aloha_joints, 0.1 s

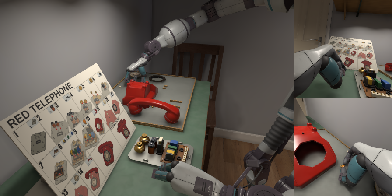R joints 14 76 -23 91 89 -24 9, 592 -576 8, 5 32 -95, 99 -11 2, 4, tips 24 40 133, 27 75 135, 8 54 93. L joints 34 38 -35 87 138 -21 -59, 728 122 56, 25 -82 -52, -81 11 -57, 0, tips 29 -54 100, 26 -59 153, 8 -54 93. Torso joints 523. Base. Camera 924 523 503, -31 -84 -44, -94 34 1
[0.599, 0.667, -0.613, 1.522, 2.415, -0.372, -1.035, 0.00, 0.029, -0.054, 0.100, 0.026, -0.059, 0.153, 0.008, -0.054, 0.093, 0.242, 1.327, -0.406, 1.595, 1.547, -0.427, 0.152, 0.04, 0.024, 0.040, 0.133, 0.027, 0.075, 0.135, 0.008, 0.054, 0.093, 0.523, 0.000, 0.000, 0.000]

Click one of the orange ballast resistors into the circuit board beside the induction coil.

[0.599, 0.667, -0.613, 1.522, 2.415, -0.372, -1.035, 0.00, 0.030, -0.055, 0.100, 0.026, -0.060, 0.154, 0.008, -0.054, 0.093, 0.242, 1.327, -0.406, 1.595, 1.547, -0.427, 0.152, 0.00, 0.024, 0.041, 0.133, 0.027, 0.070, 0.135, 0.008, 0.055, 0.092, 0.523, 0.000, 0.000, 0.000]
